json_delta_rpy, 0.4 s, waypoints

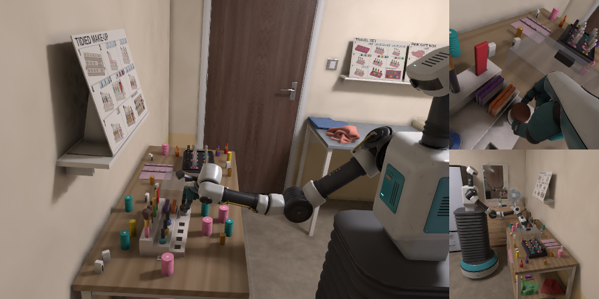R 650 -342 56, 27 8 -96, 26 -96 -1, 17, tips 15 24 124, 15 68 125, 7 45 63, -10 43 56, -22 42 50. Base. Camera 568 709 751, -5 -92 -39, -100 2 8

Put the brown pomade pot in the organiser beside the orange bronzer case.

{"arm": {"position": {"x": 0.3, "y": 0.5, "z": -11.0}, "rotation": {"roll": 0.0, "pitch": -0.1, "yaw": 0.0}, "grip": 0.02, "thumb": {"thumb_x": 0.4, "thumb_y": 10.5, "thumb_z": -2.4}, "index": {"index_x": 1.9, "index_y": -11.0, "index_z": -3.3}, "middle": {"middle_x": 0.0, "middle_y": 0.0, "middle_z": -0.1}, "ring": {"ring_x": -0.1, "ring_y": 0.2, "ring_z": -0.1}, "little": {"little_x": 0.4, "little_y": 0.0, "little_z": -0.1}}}
